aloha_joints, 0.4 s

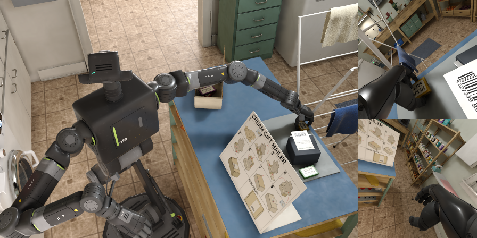R joints 58 65 -41 130 73 -74 30, 396 -202 260, 6 9 -99, 86 49 10, 44, tips 15 18 124, 21 76 125, 4 76 126, -12 77 122, -27 79 109. L joints 78 74 -122 43 92 -29 47, 365 802 23, 0 -1 -100, -45 -89 1, 29, tips 15 -17 125, 15 -78 125, 6 -43 74, -10 -40 66, -21 -39 60. Torso joints 373. Base. Camera 944 -425 1412, -54 41 -73, 64 77 -4
[1.369, 1.300, -2.124, 0.755, 1.600, -0.505, 0.819, 0.30, 0.015, -0.017, 0.125, 0.015, -0.078, 0.125, 0.006, -0.043, 0.074, -0.010, -0.040, 0.066, -0.021, -0.039, 0.060, 1.004, 1.138, -0.714, 2.277, 1.279, -1.298, 0.518, 0.45, 0.015, 0.018, 0.124, 0.021, 0.076, 0.125, 0.004, 0.076, 0.126, -0.012, 0.077, 0.122, -0.027, 0.079, 0.109, 0.373, 0.000, 0.000, 0.000]

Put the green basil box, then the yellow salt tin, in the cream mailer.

[1.365, 1.297, -2.127, 0.753, 1.596, -0.497, 0.827, 0.09, 0.017, -0.039, 0.120, 0.017, -0.059, 0.122, 0.006, -0.043, 0.071, -0.010, -0.040, 0.063, -0.021, -0.039, 0.056, 1.005, 1.138, -0.715, 2.277, 1.279, -1.299, 0.519, 0.45, 0.015, 0.017, 0.124, 0.021, 0.076, 0.125, 0.004, 0.076, 0.126, -0.012, 0.077, 0.122, -0.027, 0.079, 0.109, 0.373, 0.000, 0.000, 0.000]
